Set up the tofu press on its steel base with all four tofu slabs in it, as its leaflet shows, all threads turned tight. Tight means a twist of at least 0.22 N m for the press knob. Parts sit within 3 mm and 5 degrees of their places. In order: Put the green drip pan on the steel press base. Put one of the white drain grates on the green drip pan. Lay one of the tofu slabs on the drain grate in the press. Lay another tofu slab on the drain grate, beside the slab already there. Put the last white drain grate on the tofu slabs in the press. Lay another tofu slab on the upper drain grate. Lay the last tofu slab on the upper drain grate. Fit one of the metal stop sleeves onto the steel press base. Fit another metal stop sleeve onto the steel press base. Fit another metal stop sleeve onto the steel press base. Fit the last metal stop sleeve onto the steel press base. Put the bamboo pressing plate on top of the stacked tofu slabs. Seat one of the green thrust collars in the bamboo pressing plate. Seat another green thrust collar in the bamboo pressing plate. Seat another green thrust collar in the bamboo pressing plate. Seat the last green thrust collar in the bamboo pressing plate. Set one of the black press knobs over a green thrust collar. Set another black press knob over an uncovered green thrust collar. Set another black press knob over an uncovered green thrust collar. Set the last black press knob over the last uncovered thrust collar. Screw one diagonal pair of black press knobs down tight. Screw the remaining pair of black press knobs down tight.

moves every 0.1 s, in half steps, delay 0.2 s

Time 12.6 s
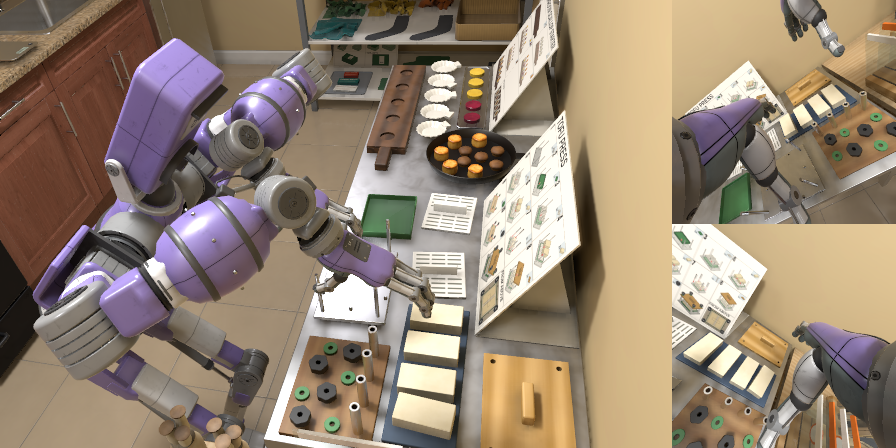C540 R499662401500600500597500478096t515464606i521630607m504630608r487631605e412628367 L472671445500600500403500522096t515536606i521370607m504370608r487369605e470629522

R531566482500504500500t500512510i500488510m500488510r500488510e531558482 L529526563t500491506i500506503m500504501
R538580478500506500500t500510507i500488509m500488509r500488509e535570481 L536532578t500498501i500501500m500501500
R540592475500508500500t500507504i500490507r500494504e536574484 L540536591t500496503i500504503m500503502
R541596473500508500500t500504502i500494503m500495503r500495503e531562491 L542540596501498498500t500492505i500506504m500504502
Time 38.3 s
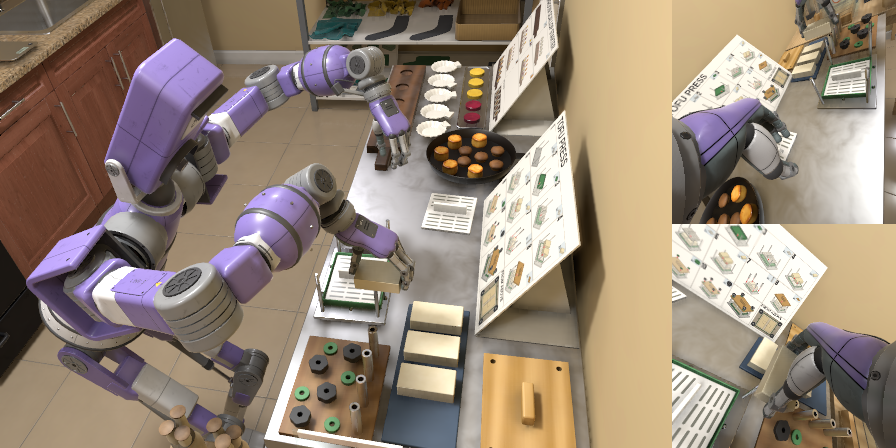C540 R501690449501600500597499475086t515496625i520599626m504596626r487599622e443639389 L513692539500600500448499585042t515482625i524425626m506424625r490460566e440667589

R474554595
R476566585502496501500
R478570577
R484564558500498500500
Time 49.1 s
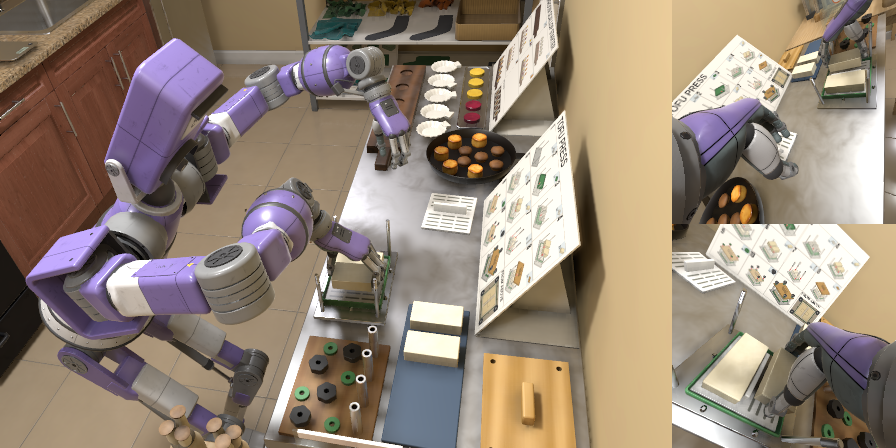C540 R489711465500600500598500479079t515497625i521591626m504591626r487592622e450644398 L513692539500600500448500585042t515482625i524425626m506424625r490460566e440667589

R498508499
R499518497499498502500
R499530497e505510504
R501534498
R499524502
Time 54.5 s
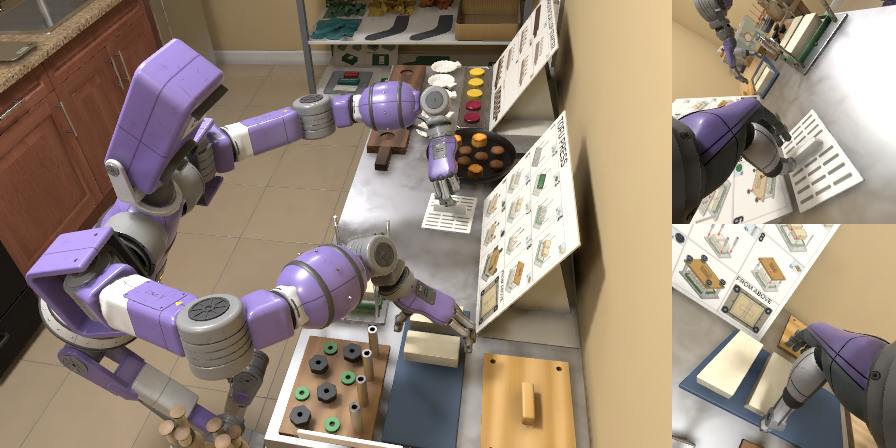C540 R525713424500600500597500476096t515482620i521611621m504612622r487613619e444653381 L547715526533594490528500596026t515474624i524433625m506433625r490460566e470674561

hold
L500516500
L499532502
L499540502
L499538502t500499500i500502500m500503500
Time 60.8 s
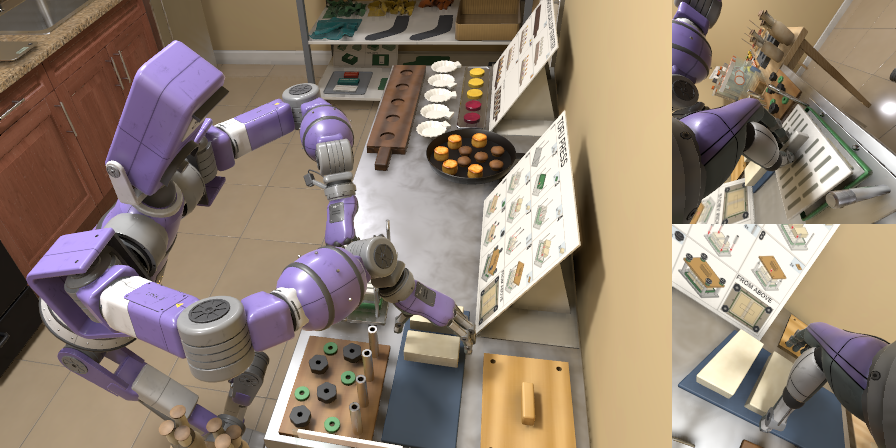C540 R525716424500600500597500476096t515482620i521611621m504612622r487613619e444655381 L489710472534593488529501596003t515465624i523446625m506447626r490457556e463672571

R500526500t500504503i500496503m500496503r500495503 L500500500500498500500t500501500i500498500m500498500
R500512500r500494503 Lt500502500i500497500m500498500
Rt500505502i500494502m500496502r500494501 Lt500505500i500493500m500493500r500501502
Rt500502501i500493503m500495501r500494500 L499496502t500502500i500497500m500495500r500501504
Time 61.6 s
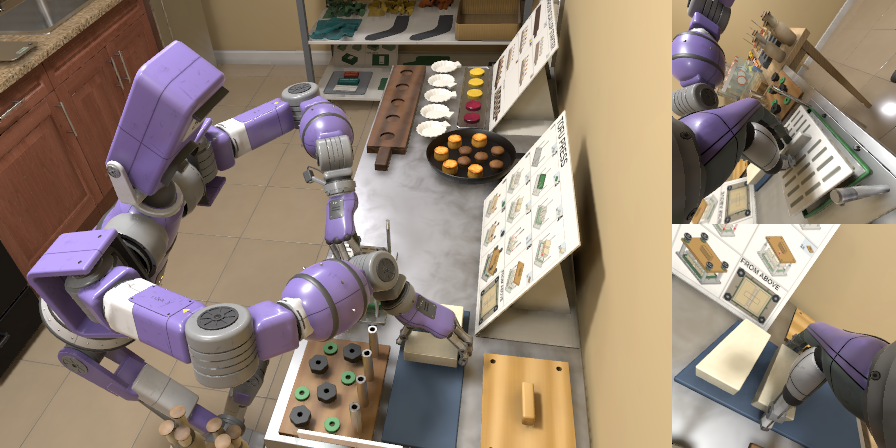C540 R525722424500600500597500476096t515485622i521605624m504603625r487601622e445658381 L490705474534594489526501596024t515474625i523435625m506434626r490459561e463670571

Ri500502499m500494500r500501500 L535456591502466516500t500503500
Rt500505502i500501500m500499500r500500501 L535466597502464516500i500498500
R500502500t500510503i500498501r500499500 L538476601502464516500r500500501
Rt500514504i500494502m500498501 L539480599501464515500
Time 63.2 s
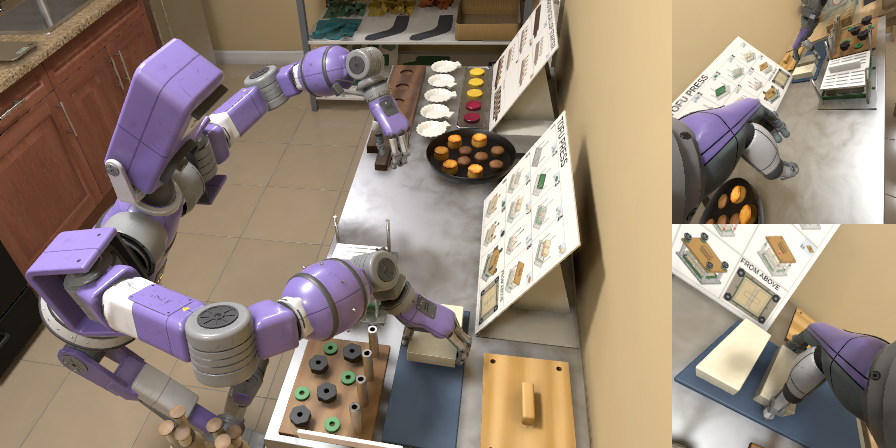C540 R525722424500600500597500476089t515494625i521600626m504596625r487596622e445657381 L513692539500600499447501585042t515482625i523424625m506425626r490460566e439667590

R500498500r500498500
R497478503
R495452509i500497501m500493500r500497500
R489426524
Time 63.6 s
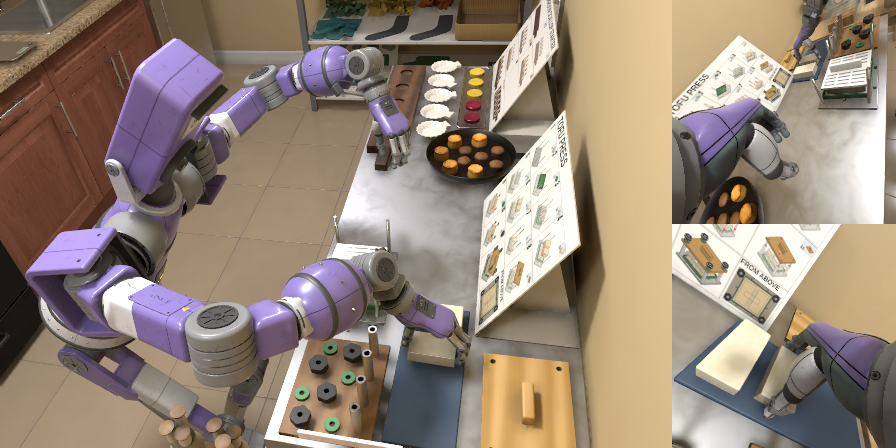C540 R525721424500600499597500476087t515495625i521599626m504595626r487595622e445657381 L513692539500600499447501585042t515482625i523424625m506425626r490460566e439667590

R479416537
R472414549
R468418556m501495500r500497500
R465424562500498500500e498448527
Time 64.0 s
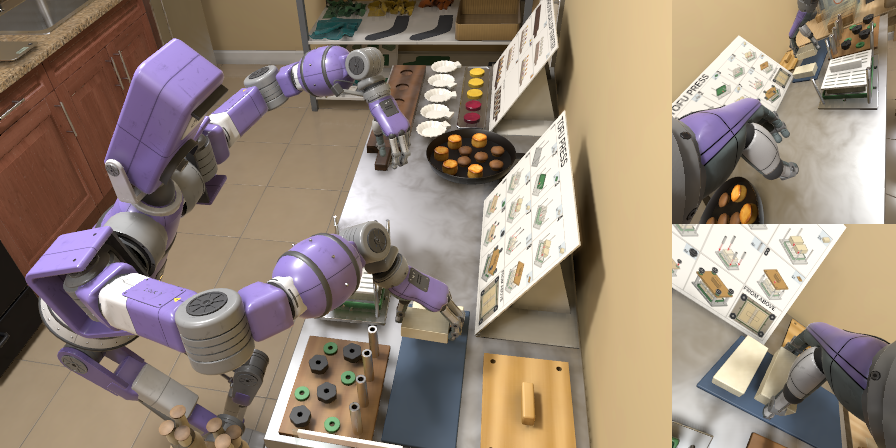C540 R521705431500600500597500476086t515495625i521599626m504593626r487594622e444649383 L513692539500600499447501585042t515482625i523424625m506425626r490460566e439667590

R464430565
R458452576
R452482584
R451502588500498500500
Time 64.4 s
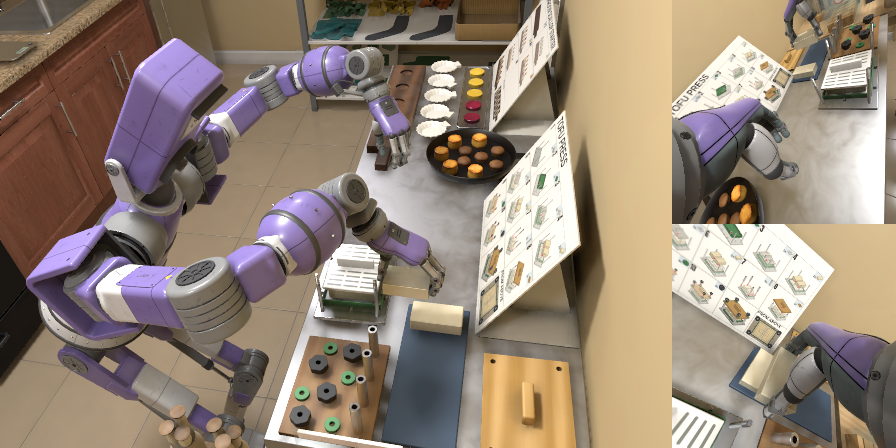C540 R513691445501600500597499477085t515496625i521598627m504593626r487593622e444639389 L513692539500600499447501585042t515482625i523424625m506425626r490460566e439667590

R451512588t500508501i499498500r500497500
R451520588502498501500
R449528587501498503500
R453532583t499508501i500499500m500494499r501496501
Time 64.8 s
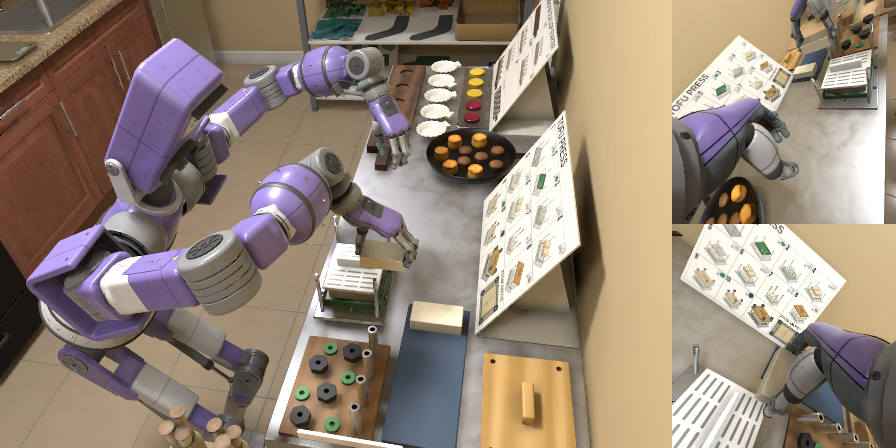C540 R503693464501600500597499478083t515497625i520597627m504593626r487593622e448637400 L513692539500600499447501585042t515482625i523424625m506425626r490460566e439667590

R457532578500498500500
R467530558500498500500i500498501r500497500
R476528540m500495500r500498500
R488518519t499508501i500497500
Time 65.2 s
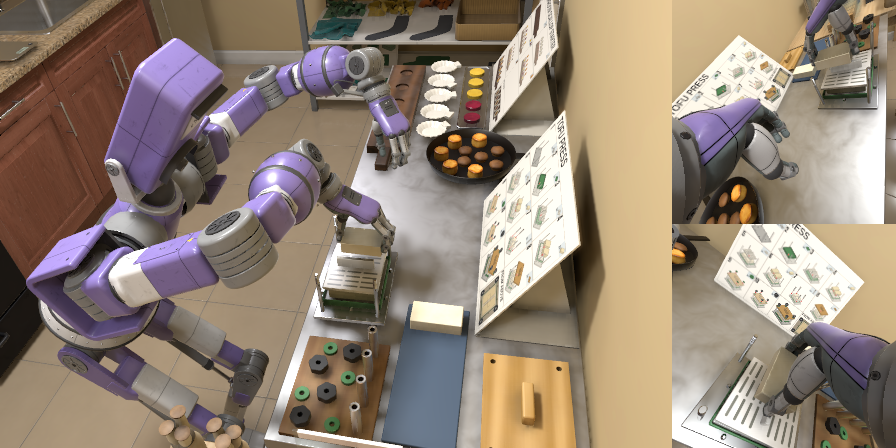C540 R494700479500600500598500479082t515497625i520596627m504592625r487592622e452638411 L513692539500600499447501585042t515482625i523424625m506425626r490460566e439667590

hold
R500500500
hold
hold
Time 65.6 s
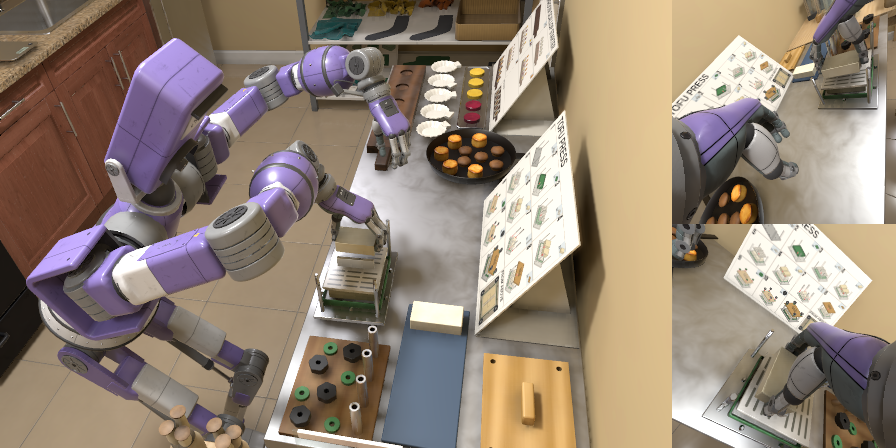C540 R492702482500600500598500479081t515497625i520594627m504592626r487592622e453639414 L513692539500600499447501585042t515482625i523424625m506425626r490460566e439667590

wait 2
R501508498500498500500e499498502
R501518498
R500530500t499509501m501494500
R500536500
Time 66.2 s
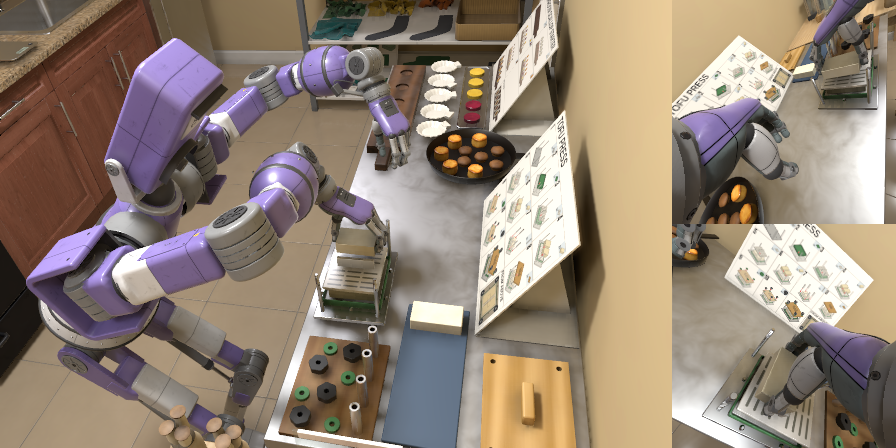C540 R492704482500600500598500480081t515497625i520594627m504592626r487592622e453639414 L513692539500600499447501585042t515482625i523424625m506425626r490460566e439667590

R500526500
hold
hold
hold
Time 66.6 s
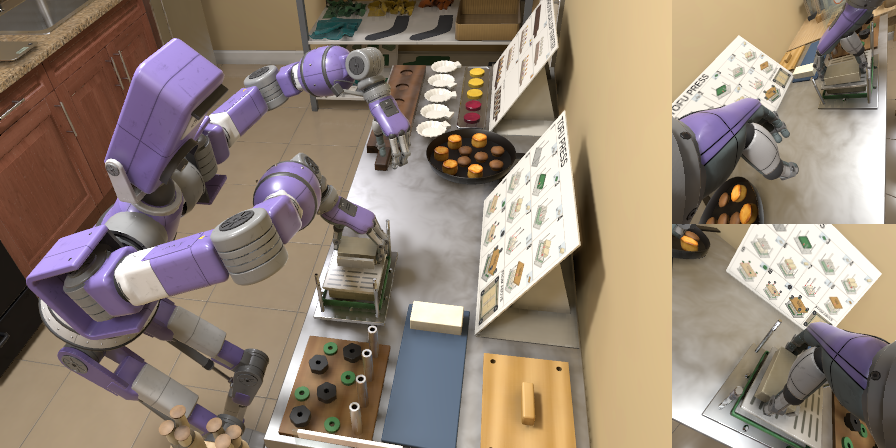C540 R492709482500600500598500480080t515498625i520594627m505592626r487592622e454642414 L513692539500600499447501585042t515482625i523424625m506425626r490460566e439667590

R500500500t499504500m500497500r500499500
Rt500499500i500500501m500500501r500500501
Ri500501500m500501500r500501500
Rt500499501i500501500m500502500r500502500
Rt500499501i500501500m500502500r500503500
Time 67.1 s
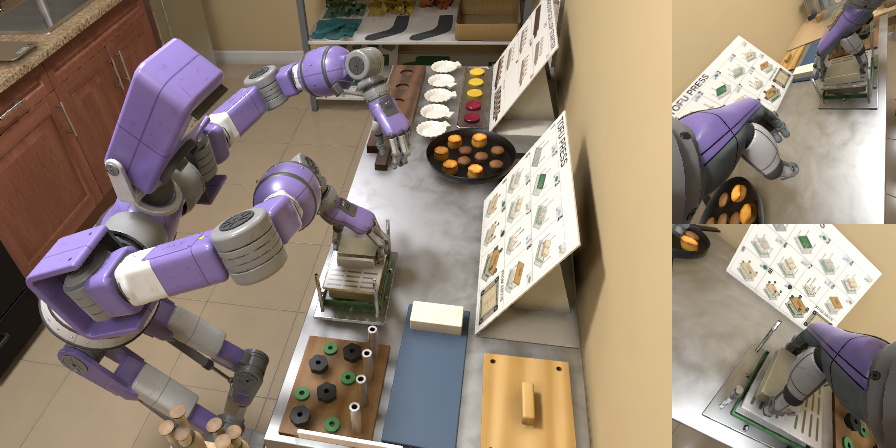C540 R492709482500600500598500480084t515496625i520597627m504593626r487593623e454642414 L513692539500600499447501585042t515482625i523424625m506425626r490460566e439667590

Rt500501501m500503500r500503500
Rt500496498i500514495m500513499r500513499
Rt500488494i500517491m500516496r500516496
Rt500485493i501517491r500513496
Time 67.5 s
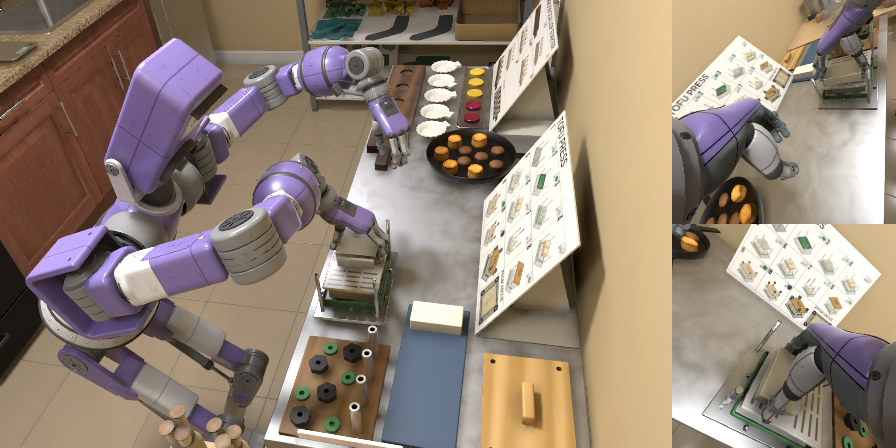C540 R492709482500600500598500480094t515491624i520600626m504599626r487599622e454641414 L513692539500600499447501585042t515482625i523424625m506425626r490460566e439667590

Rt500493496i501506496m500506497
Rt500501500i500499501
Ri500496503
hold
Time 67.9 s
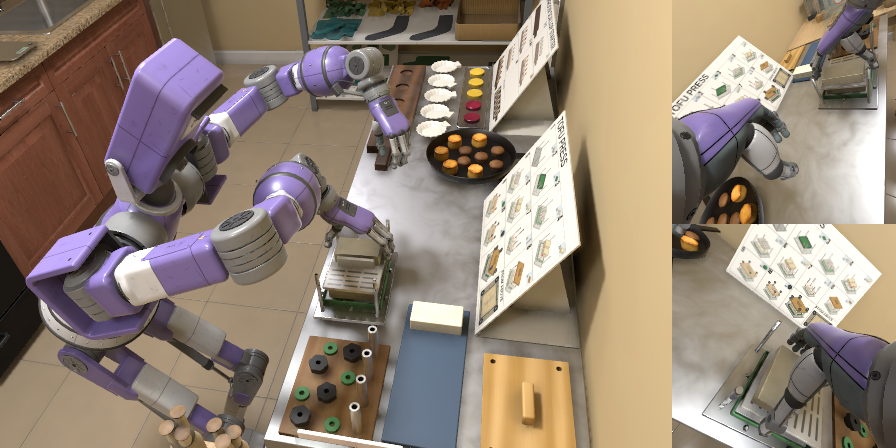C540 R492709482500600500598500480096t515480619i521614619m504611622r487612619e454642414 L513692539500600499447501585042t515482625i523424625m506425626r490460566e439667590

hold
hold
hold
R503474497
R511450489
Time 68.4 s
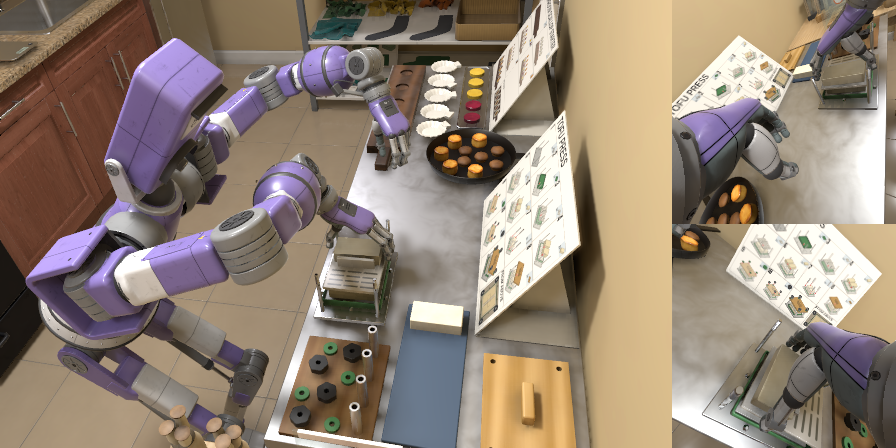C540 R492709482500600500598500480096t515482619i521611621m504612622r487612619e454642414 L513692539500600499447501585042t515482625i523424625m506425626r490460566e439667590

R532440467
R551450445500502500500
R569462428
R575476422500502500500
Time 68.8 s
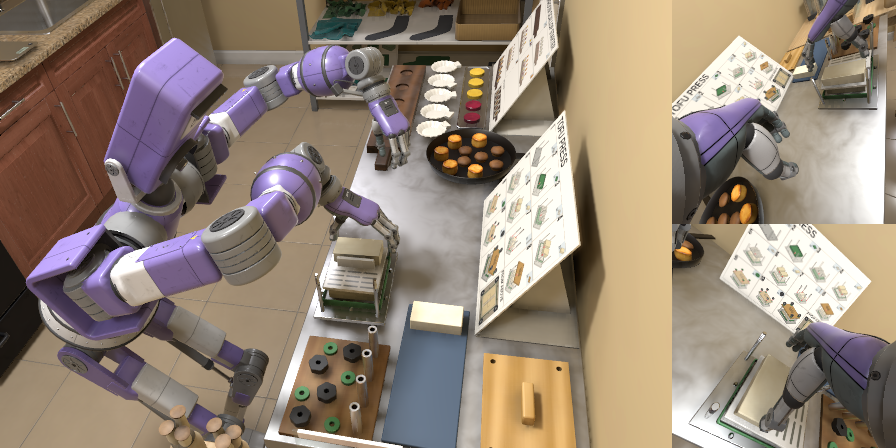C540 R498698475500600500598500479096t515482619i521611621m504612622r487612619e451638409 L513692539500600499447501585042t515482625i523424625m506425626r490460566e439667590

R576484420500502500500
R576484420500504500500
R576484420
R573488423501502498500
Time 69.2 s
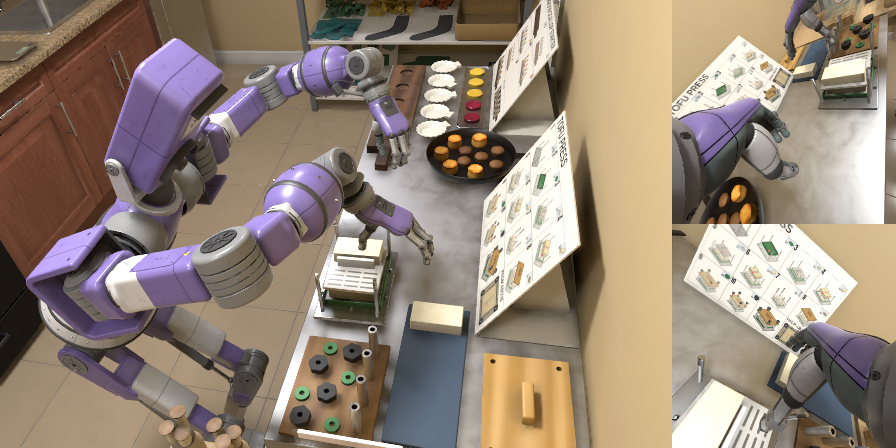C540 R514694459499600500598501478096t515482619i521611621m504612622r487612619e449640400 L513692539500600499447501585042t515482625i523424625m506425626r490460566e439667590

R565514431
R554546444499502497500e506530490
R532574467e508534495 Le500492500
R510582491
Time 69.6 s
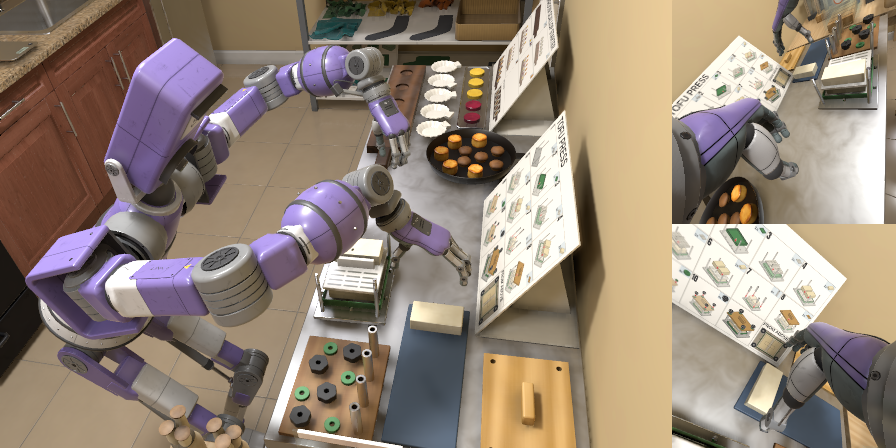C540 R528697444500600500597500477096t515482619i521611621m504612622r487612619e450645396 L513692539500600499447501585042t515482625i523424625m506425626r490460566e439667590

R500574500
R499558502
R500532500
hold
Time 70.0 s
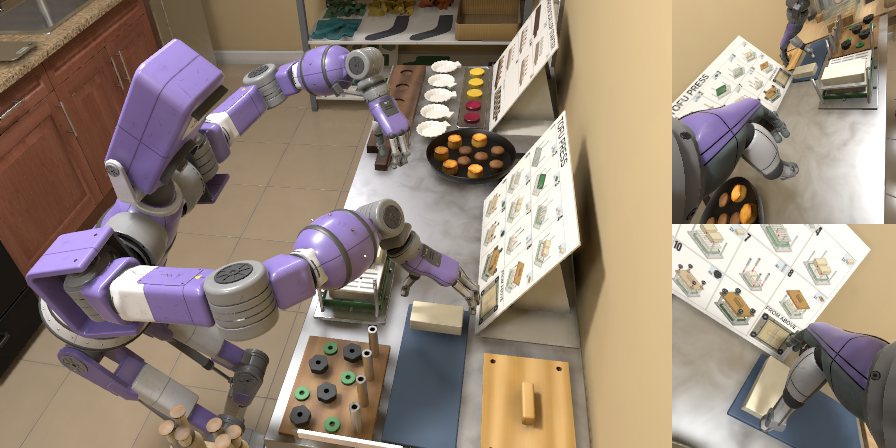C540 R529712443500600500597500476096t515482619i521611621m504612622r487612619e452652396 L513692539500600499447501585042t515482625i523424625m506425626r490460566e439666590

hold
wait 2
R500516500502502501500
R500532500
R498538499
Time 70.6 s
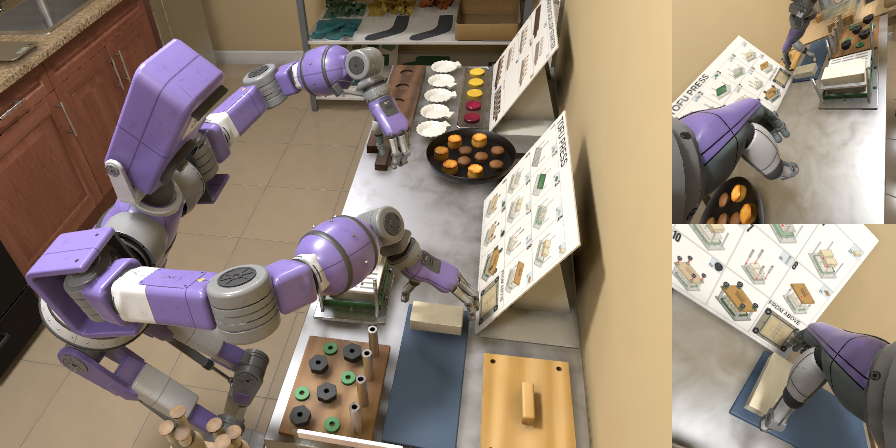C540 R529713443500600500597500476096t515482619i521611621m504612622r487612619e452653396 L513692539500600499447501585042t515482625i523424625m506425626r490460566e439666590

R498534499499500502500t500501501i500496502m500498501r500498501
R498524499t500503502i500494503m500496502r500496503
R500514500t500504503m500496503
Rt500504502i500495502m500496502r500495502
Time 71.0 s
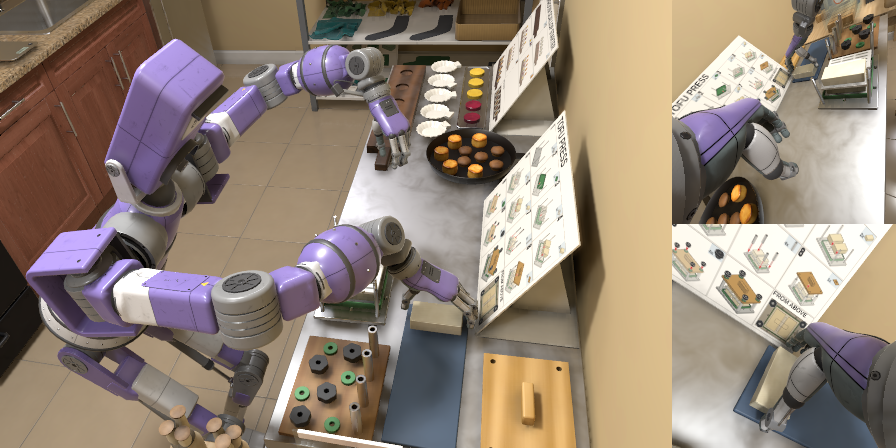C540 R529721443499600500597501476096t515483620i521609622m504611623r487611619e453657396 L513692539500600499447501585042t515482625i523424625m506425626r490460566e439666590

Rt500505502m500496501r500494501
Rt500505502i500501500m500495501r500494500
Rt500499500m500495500r500495500
Rm500495500r500495500
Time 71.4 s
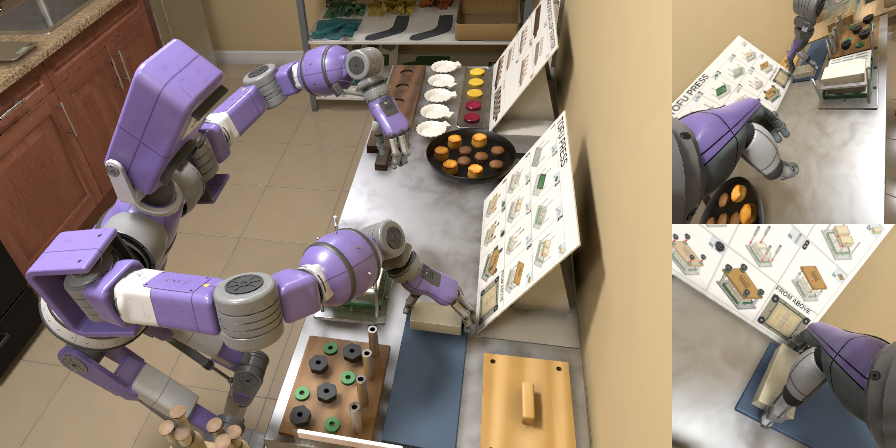C540 R529722443499600500597501476096t515487623i521605624m504605625r487604622e453657396 L513692539500600499447501585042t515482625i523424625m506425626r490460566e439666590

Rm499500500r501500500
Rt500507502i500497501r500499500
Rt500513504i500494502m500499501
Rt500514504i500493503m500497501r500498500
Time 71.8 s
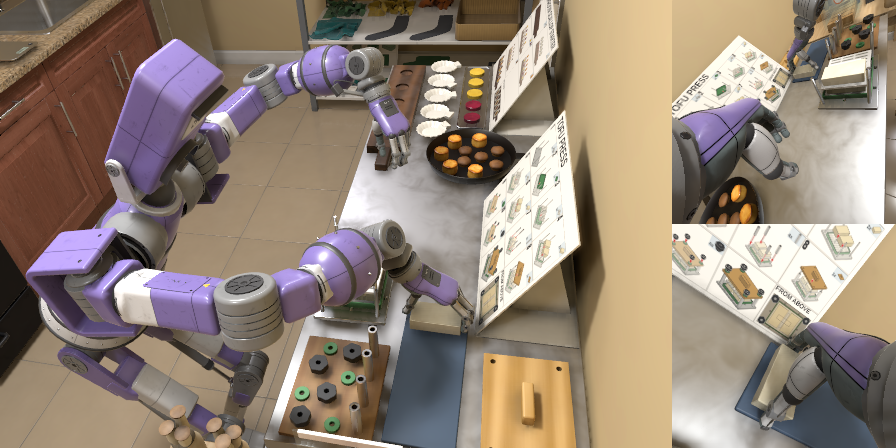C540 R529722443499600500597501476096t515487623i521606624m504603625r487601621e453657396 L513692539500600499447501585042t515482625i523424625m506425626r490460566e439666590

Rm500497500r500497501
Ri500493502r500496501
hold
Rr500498500
Ri500495501
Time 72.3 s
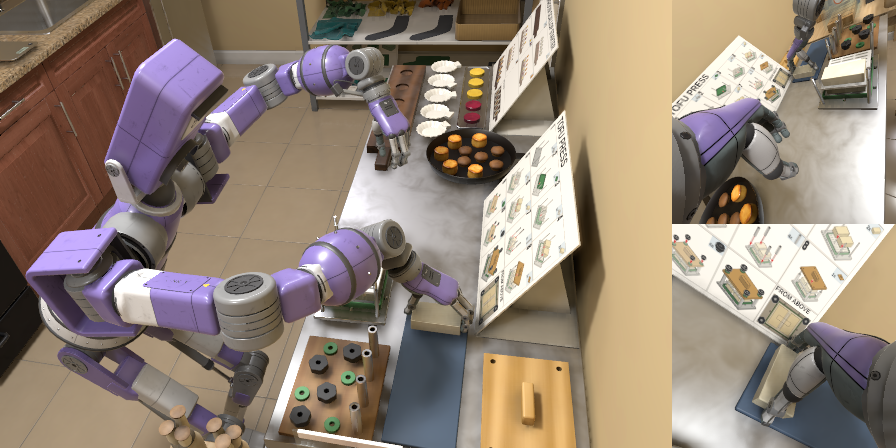C540 R529721443499600500597501476096t515489623i521604625m504600626r487600622e453657396 L513692539500600499447501585042t515482625i523424625m506425626r490460566e439666590

R499502502500500500500
hold
hold
R500476500
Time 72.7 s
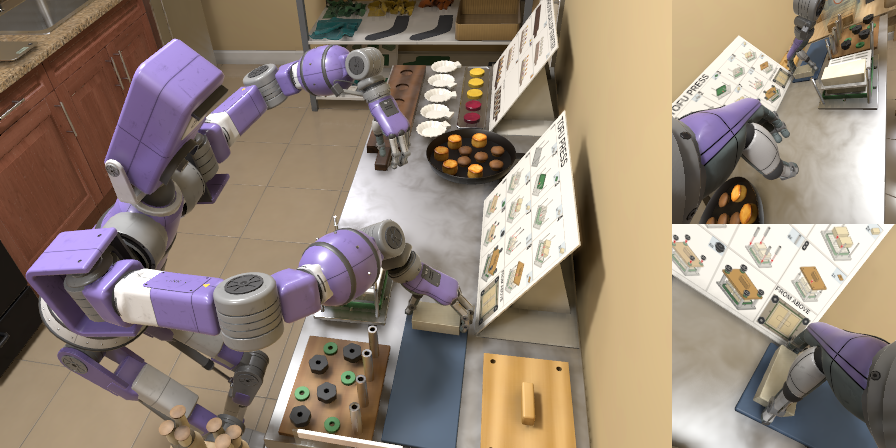C540 R529722443500600500597500475096t515490624i521603625m504600625r487599622e453657396 L513692539500600499447501585042t515482625i523424625m506425626r490460566e439666590

R500448500
R500416500t500510502i500495501m500496500r500498500
R497400501t500508501r500499500
R484394509t500505501i500501500r500499500
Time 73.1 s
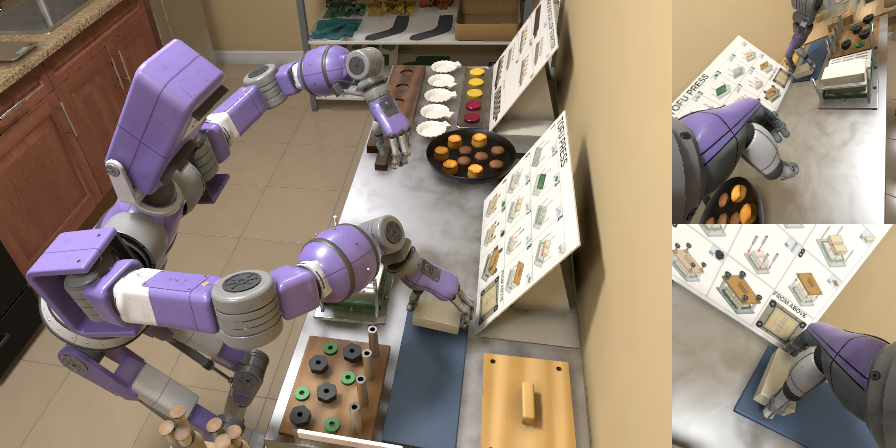C540 R529715443500600500597500475085t515498626i521596627m504599625r487598622e452653396 L513692539500600499447501585042t515482625i523424625m506425626r490460566e439666590

R464402520t500493498i500509498r500498500
R439418534500498500500t500495498i500507498m500495500r500496500e477442498
R421442544t500495498i500503498r500496500
R408470550499496502500t500501499m500495500r500495500
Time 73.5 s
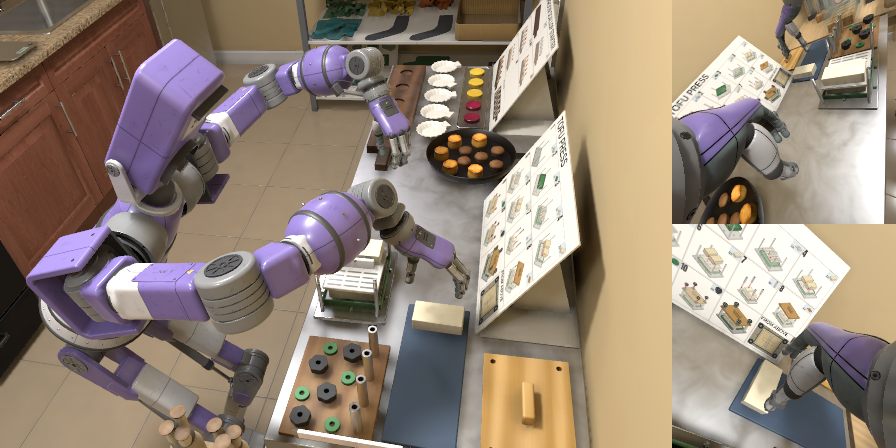C540 R524694446500600500597500476082t515500626i521598627m504596625r487596622e448642395 L513692539500600499447501585042t515482625i523424625m506425626r490460566e439666590

R410490549t500503500m500495500r500495500
R441500531t500504500i500504498m500495500r500495500
Rt500504500i500509498m500495500r500495500
Rt500504500m500495500r500495500
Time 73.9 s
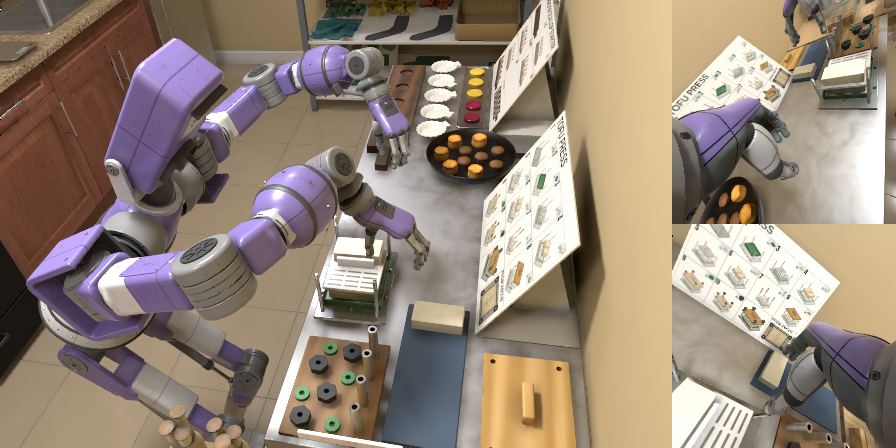C540 R506688456500600500597500478077t515500625i521595627m504589625r487590622e445635394 L513692539500600499447501585042t515482625i523424625m506425626r490460566e439666590

R502502501t500504500m500495500r500495500
Rt499504500m500495500r500495500
R500500500m500495500r500495500
Rt500504500m500495500r500495500
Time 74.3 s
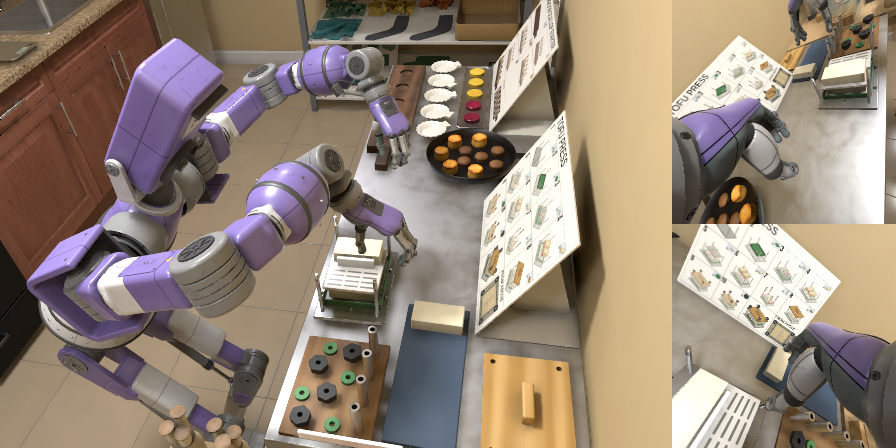C540 R505688456499600500597501478072t515505625i521602626m504582626r487584622e445636395 L513692539500600499447501585042t515482625i523424625m506425626r490460566e439666590

Rm500495500r500495500
Rt500503500m500495500r500495500
Rt500503500m500495500r500495500
Rt500504500m500495500r500495500
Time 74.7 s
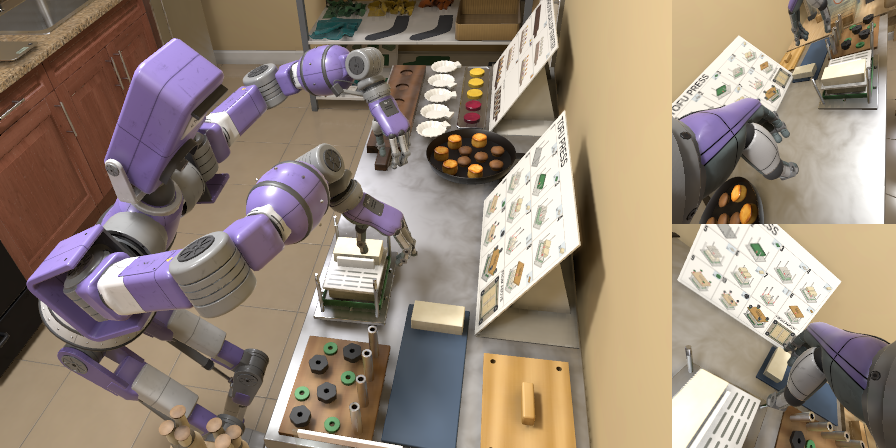C540 R505688456499600500597501478065t515509625i521602625m504576626r488577622e445636394 L513692539500600499447501585042t515482625i523424625m506425626r490460566e439666590

Rm500495500r500495500
Rt500504500m500494500r500495500
Rt500504500m500494500r500495500
Rt500504500m500494500r500495500
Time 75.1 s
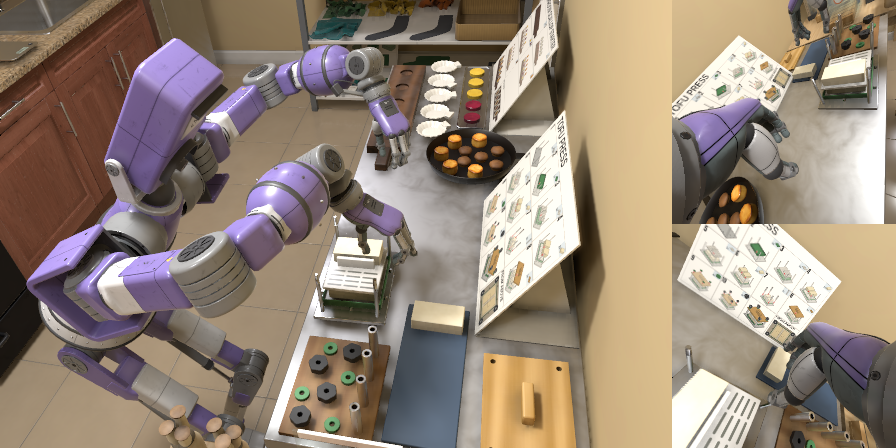C540 R505688456499600500597501478058t515513625i521602625m504570626r488571622e445636394 L513692539500600499447501585042t515482625i523424625m506425626r490460566e439666590

Rt500504500m500494500r500495500
Rt500504500m500494500r500495500
Rt500504500m500494500r500495500
Rt500505500m500494500r500495500
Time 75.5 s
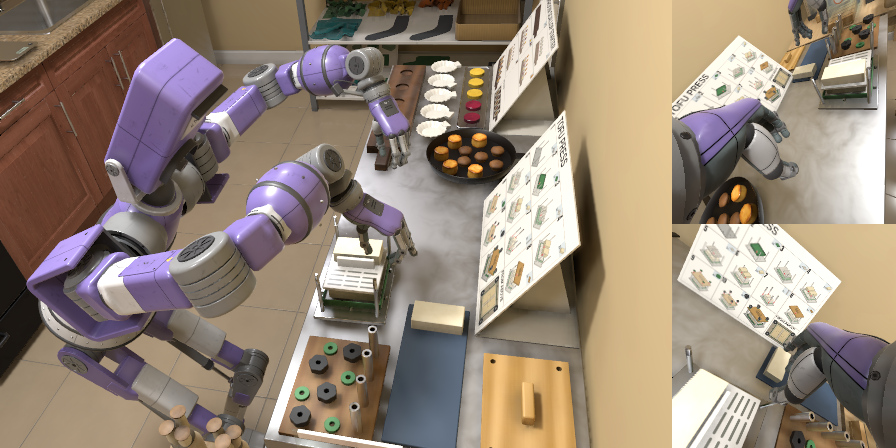C540 R505688456499600500597501478049t515517625i521602625m504562626r488565622e445636394 L513692539500600499447501585042t515482625i523424625m506425626r490460566e439666590

Rt500505500m500494500r500494500
Rt500505500m500494500r500494500
Rt500505500m500495500r500494500
Rt500505500r500494500
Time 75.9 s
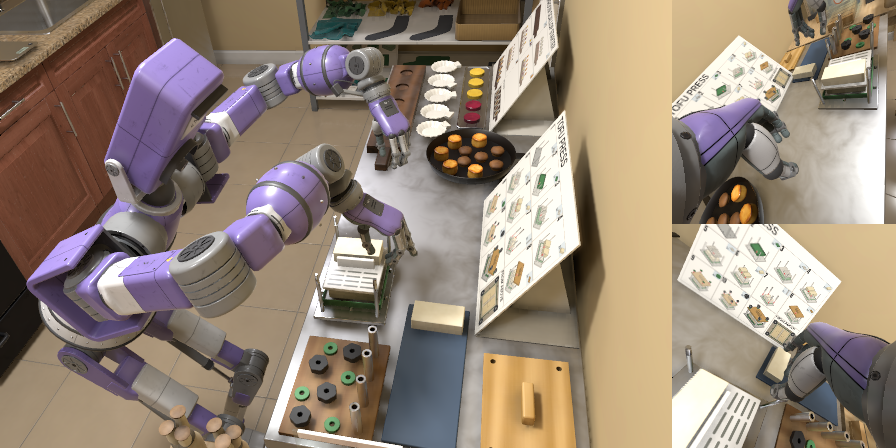C540 R505688456499600500597501478040t515523625i521602625m504554626r488558622e445636394 L513692539500600499447501585042t515482625i523424625m506425626r490460566e439666590

Rt500505499m500499499
Rt500505499
Rt500504500
hold
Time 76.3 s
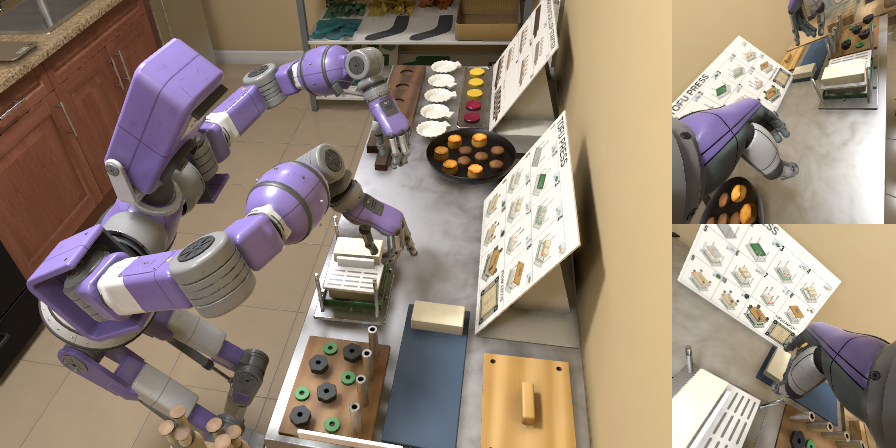C540 R505688456499600500597501478032t515529624i521602625m504550625r487551622e445636394 L513692539500600499447501585042t515482625i523424625m506425626r490460566e439666590

Rt500503500
Rt500504500
Rt499504500
Rt499503500
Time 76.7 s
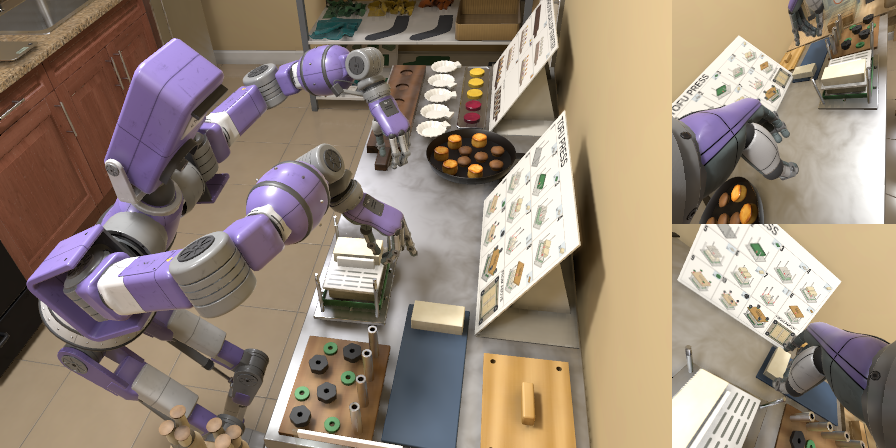C540 R505688456499600500597501478028t516533624i521602625m504551625r488551622e445636394 L513692539500600499447501585042t515482625i523424625m506425626r490460566e439666590

Rt500504500
Rt500504500
Rt500504500
Rt500504500
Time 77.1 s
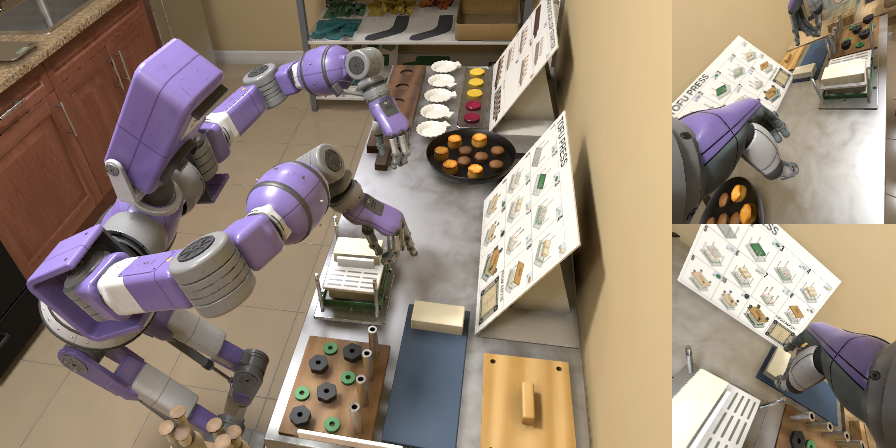C540 R505688456499600500597501478024t515537624i521602625m504551625r488551622e445636394 L513692539500600499447501585042t515482625i523424625m506425626r490460566e439666590

Rt500504500
Rt500503499i500499501m500499500r500520500
Rt500502500i500501500r500512500
Ri500497500r500496499
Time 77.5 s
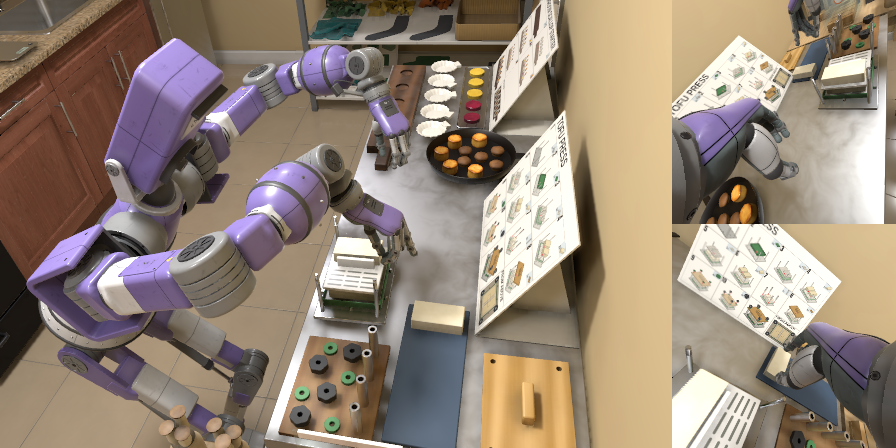C540 R505688456499600500597501478019t515542625i521602625m504551625r487551622e445636394 L513692539500600499447501585042t515482625i523424625m506425626r490460566e439666590

Ri500495500r500494499
Rr500494499
Ri500496500r500495500
Ri500496500r500496500
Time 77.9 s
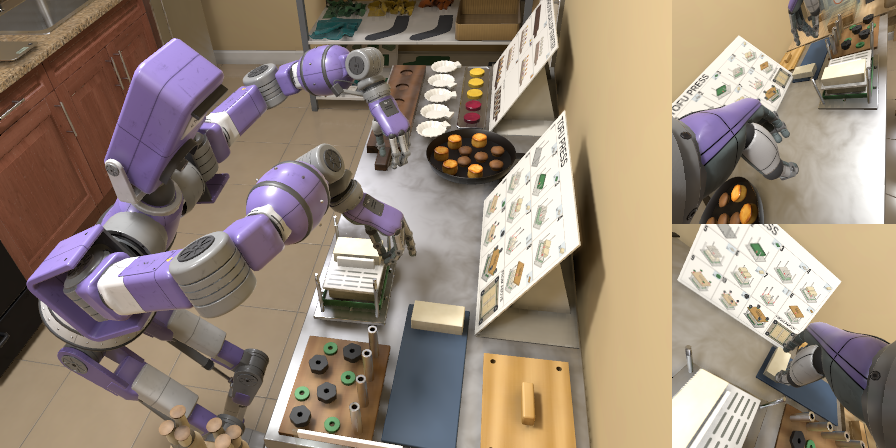C540 R505688456499600500597501478016t515542625i521597626m504550625r487556621e445636394 L513692539500600499447501585042t515482625i523424625m506425626r490460566e439666590

Ri500496500r500496500
Ri500496500
Ri501496500
Ri501496500
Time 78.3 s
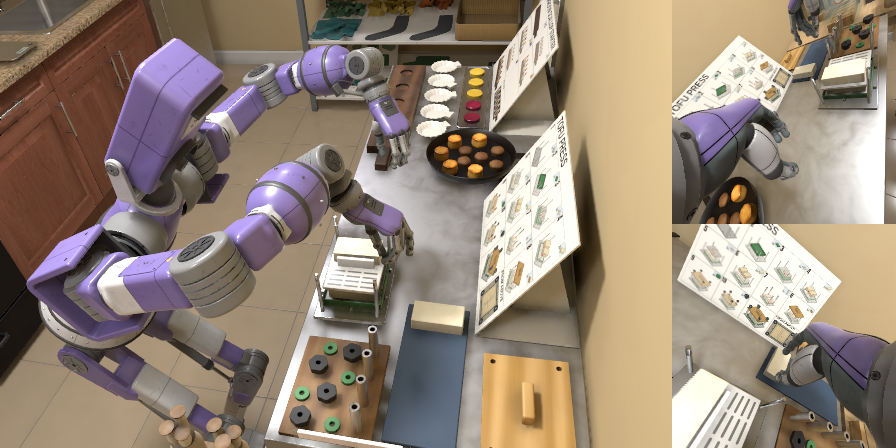C540 R505688456499600500597501478013t515543625i521591626m504550625r487551621e445636394 L513692539500600499447501585042t515482625i523424625m506425626r490460566e439666590

Ri500496500
Rt500491500i500480500m500512500r500512500
R505500498t500486500m500518501r500517500
R511502494t500478500i500492500m500521501r500521501
R516506491t500477500i500507500m500518500r501519500
